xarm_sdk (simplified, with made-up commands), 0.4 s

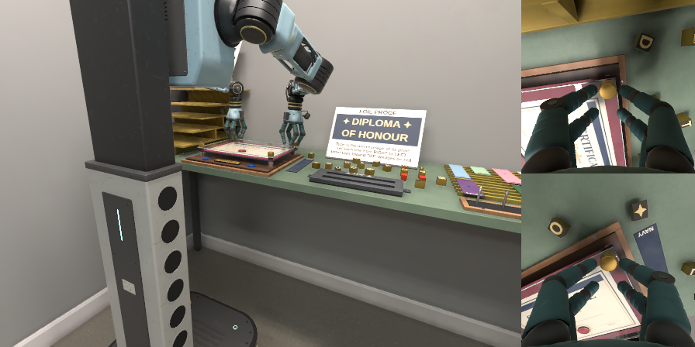R 568 -135 874, -7 4 -100, -44 -90 0, 28, tips 19 -22 131, 19 22 131, -19 21 131, -19 -21 131. L 581 159 870, 2 0 -100, 99 -15 2, 28, tips 19 22 131, 19 -22 131, -19 -21 131, -19 21 130. Base. Camera -515 -559 1074, 85 45 -29, 47 -88 2
right.set_servo_cartesian([567.7, -135.4, 873.8, -179.8, 4.5, -26.0])
right.set_gripper_position(214)
right.move_thumb(18.5, -22.2, 131.1)
right.move_index(18.6, 22.2, 131.5)
right.move_middle(-18.6, 21.3, 130.9)
right.move_ring(-18.6, -21.3, 130.7)
left.set_servo_cartesian([581.4, 159.3, 870.0, 179.0, -0.3, 81.2])
left.set_gripper_position(211)
left.move_thumb(18.6, 21.9, 130.9)
left.move_index(18.6, -21.9, 130.8)
left.move_middle(-18.6, -21.0, 130.5)
left.move_ring(-18.6, 20.9, 130.4)
base.move(0.0, 0.0, 0.0)

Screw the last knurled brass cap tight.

right.set_servo_cartesian([568.7, -154.1, 874.1, -179.8, 4.5, 36.4])
right.set_gripper_position(215)
right.move_thumb(18.5, -22.2, 131.0)
right.move_index(18.6, 22.3, 131.4)
right.move_middle(-18.6, 21.4, 130.8)
right.move_ring(-18.6, -21.6, 130.8)
left.set_servo_cartesian([597.8, 166.3, 871.2, 175.2, 3.0, 142.2])
left.set_gripper_position(212)
left.move_thumb(18.6, 22.0, 130.7)
left.move_index(18.6, -22.0, 130.7)
left.move_middle(-18.6, -20.4, 130.1)
left.move_ring(-18.6, 21.1, 130.4)
